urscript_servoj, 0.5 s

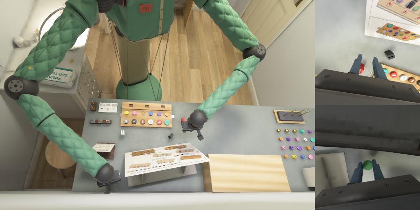R joints 66 58 -89 83 72 -60 36, 838 -511 55, 18 -2 -98, -11 -99 0, 27. L joints 71 28 -93 96 71 -79 53, 750 8 104, 0 0 -100, -29 -96 0, 32. Torso joints 837. Base. Camera 918 -396 1143, -34 26 -90, 41 91 10
servoj([1.1464, 1.0130, -1.5544, 1.4526, 1.2564, -1.0482, 0.6338]) # right
rq_move(193) # right
servoj([1.2348, 0.4813, -1.6291, 1.6699, 1.2347, -1.3857, 0.9312]) # left
rq_move(181) # left
set_torso([0.837])
set_base([0.000, 0.000, 0.0000])

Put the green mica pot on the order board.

servoj([1.2180, 1.1242, -1.5524, 1.7214, 1.2407, -1.1630, 0.7748]) # right
rq_move(207) # right
servoj([1.2098, 0.5818, -1.6904, 1.8641, 1.1704, -1.3583, 0.8241]) # left
set_base([0.000, 0.000, 0.0004])
